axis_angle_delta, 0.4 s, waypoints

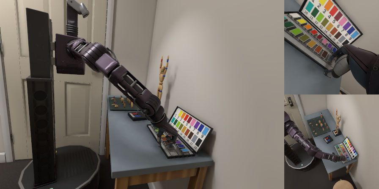R 355 -642 29, 1 -1 -100, 96 -29 1, 25, tips 12 13 104, 13 65 105, 6 37 61, -9 34 54, -19 34 48. Base. Camera -20 -992 345, 53 82 -22, 85 -52 12

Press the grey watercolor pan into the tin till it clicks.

position: -0.5 0.3 -1.8; rotation: 0.14 0.93 0.34 0.2; gripper: 2.5; thumb: 0.0 0.0 0.0; index: 0.0 0.0 0.0; middle: 0.0 0.0 0.0; ring: 0.0 0.0 0.0; little: 0.0 0.0 0.1
base: 0.0 0.0 0.0
